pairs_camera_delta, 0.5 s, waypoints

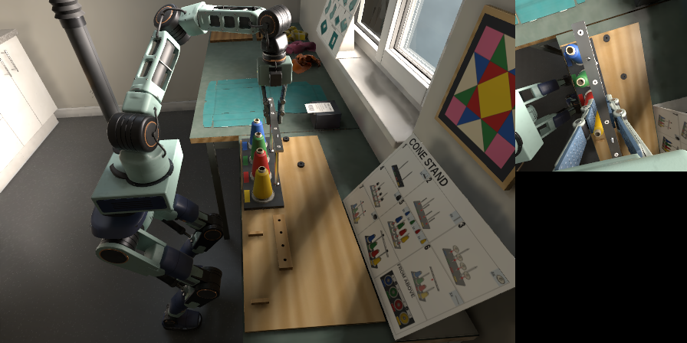R 52 -175 917, 3 74 68, 100 -6 2, 23. Base. Camera 727, -3 -74 -67

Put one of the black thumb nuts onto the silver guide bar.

position x=+0 y=+0 z=+0 grip=+18 | base forward=+0 left=+0 turn_left=+0.0
